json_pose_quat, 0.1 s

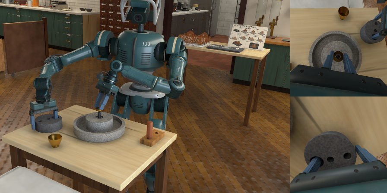R 555 -320 22, 0 0 -100, 83 -56 0, 102. L 490 -62 133, 41 -26 -88, -54 -84 -1, 30. Base. Camera 1740 467 676, -91 -22 -34, -26 97 5
{"right": {"position": [0.555, -0.320, 0.022], "rotation": [0.000, -0.883, -0.469, 0.000], "gripper": 0.102}, "left": {"position": [0.490, -0.062, 0.133], "rotation": [0.067, 0.929, -0.276, 0.239], "gripper": 0.030}, "base": [0.000, 0.000, 0.000]}

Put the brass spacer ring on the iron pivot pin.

{"right": {"rotation": [0.000, -0.883, -0.470, -0.001]}, "left": {"position": [0.489, -0.062, 0.132], "gripper": 0.000}}
